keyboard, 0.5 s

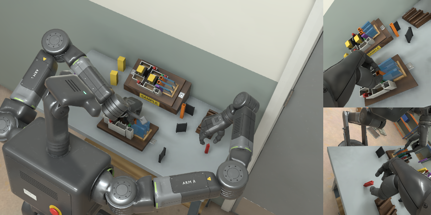R 263 1196 800, 0 100 -1, -99 0 -16, 19, tips 15 23 124, 15 70 125, 6 44 75, -10 40 66, -21 39 60. L -28 1177 877, 0 100 4, -47 4 -88, 2, tips 16 -35 124, 17 -58 125, 6 -46 62, -10 -42 56, -22 -42 51. Base. Camera 1277, 5 78 62, 100 -7 0

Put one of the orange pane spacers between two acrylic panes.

R> f21 x9 thumb 0 5 0 index 0 -7 0 L> r6 s1 z4 thumb -2 12 3 index -1 -11 3
